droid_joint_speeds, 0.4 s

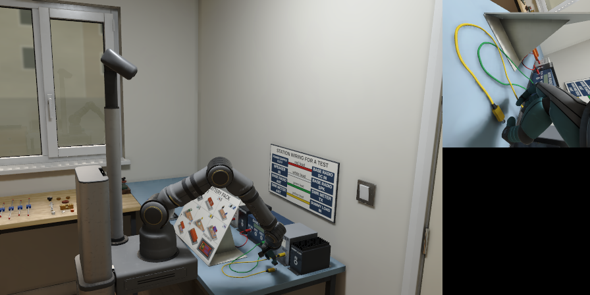R joints 33 49 14 97 49 43 -156, 512 -55 44, 34 -2 -94, 8 100 0, 15, tips 14 20 90, 14 59 92, 5 37 62. Torso joints 587. Base. Camera -272 -1195 760, 43 89 -18, 90 -43 2

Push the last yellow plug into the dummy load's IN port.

[0.05, 0.23, 0.05, -0.05, 0.05, -0.14, -0.17, 0.88, 0.000, 0.013, 0.000, 0.000, -0.013, 0.000, 0.000, 0.000, 0.000, 0.000, 0.000, 0.000, 0.000]
